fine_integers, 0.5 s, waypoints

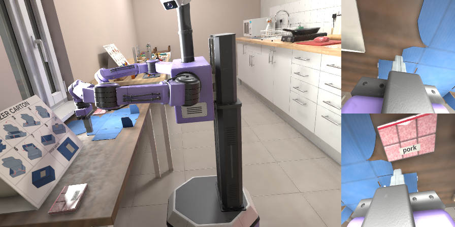R 574 -297 35, -1 0 -100, 0 -100 0, 0. L 572 59 36, -1 0 -100, 1 -100 0, 0. Base. Camera 66 1115 453, 8 -94 -33, -99 -4 -12
57407,-29720,3538,-31406,-13,95,0,57222,5885,3589,31366,160,-128,0,0,0,0

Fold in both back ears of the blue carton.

57845,-29725,1190,-31412,-18,52,0,57385,6062,1143,31359,163,-91,0,-7,0,-5
